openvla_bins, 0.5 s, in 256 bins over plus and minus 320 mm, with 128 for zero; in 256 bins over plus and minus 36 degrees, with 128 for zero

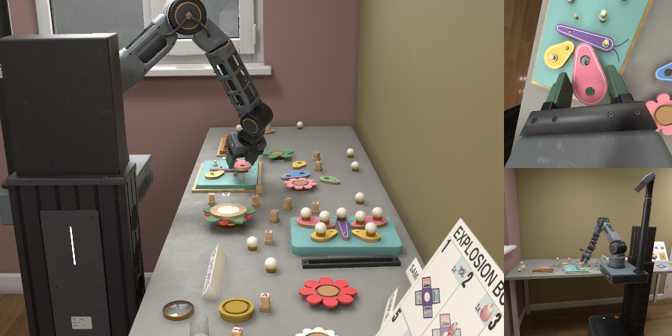R -34 -23 1818, -25 59 77, 90 -15 41, 57. Base. Camera 612, -2 -95 -30

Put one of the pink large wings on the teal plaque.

129 140 133 128 128 128 149 128 128 128
